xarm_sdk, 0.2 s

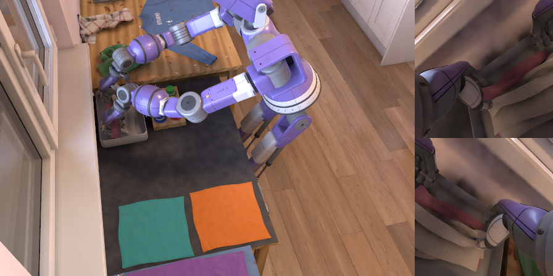R 642 -199 35, -12 0 -99, 99 -1 -12, 40, tips 15 19 124, 21 74 125, 4 74 125, -13 75 122. L 644 -18 37, -11 0 -99, -99 1 11, 40, tips 15 -19 124, 21 -74 125, 4 -74 125, -13 -75 122. Base. Camera 519 1186 1392, -14 -61 -78, -97 23 -1
right.set_servo_cartesian([641.9, -199.2, 34.7, -173.0, -0.1, 89.3])
right.set_gripper_position(356)
right.move_thumb(15.5, 19.0, 124.1)
right.move_index(20.8, 73.9, 125.1)
right.move_middle(4.0, 74.5, 125.1)
right.move_ring(-12.5, 74.8, 121.8)
left.set_servo_cartesian([644.0, -18.4, 36.9, 173.6, 0.1, -90.6])
left.set_gripper_position(356)
left.move_thumb(15.2, -19.1, 124.2)
left.move_index(21.4, -74.4, 125.0)
left.move_middle(4.0, -74.3, 124.9)
left.move_ring(-12.5, -74.6, 121.7)
base.move(0.0, 0.0, 0.0)

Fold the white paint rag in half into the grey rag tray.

right.set_servo_cartesian([644.6, -199.8, 34.8, -173.7, 0.2, 89.4])
right.set_gripper_position(359)
right.move_thumb(15.4, 18.6, 124.1)
right.move_index(20.8, 74.3, 125.3)
right.move_middle(4.0, 74.8, 125.2)
right.move_ring(-12.2, 75.1, 121.5)
left.set_servo_cartesian([647.5, -18.4, 35.4, 174.2, -0.2, -90.6])
left.set_gripper_position(359)
left.move_thumb(15.0, -18.9, 124.2)
left.move_index(21.4, -73.7, 124.9)
left.move_middle(4.1, -74.8, 124.9)
left.move_ring(-12.5, -74.1, 121.4)
base.move(-0.1, 0.0, 0.0)
